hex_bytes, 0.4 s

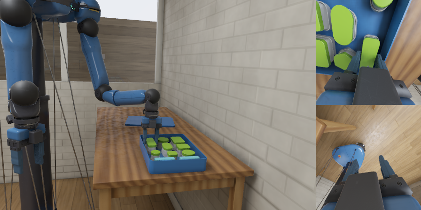R -386 328 678, 0 100 0, -36 0 -93, 62. L -20 385 1104, 0 100 0, -98 0 -20, 46. Base. Camera 434, 1 18 98, 100 -4 0

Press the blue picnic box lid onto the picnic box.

80080080080080080055D7667EC7457FB7F379C66C800800800
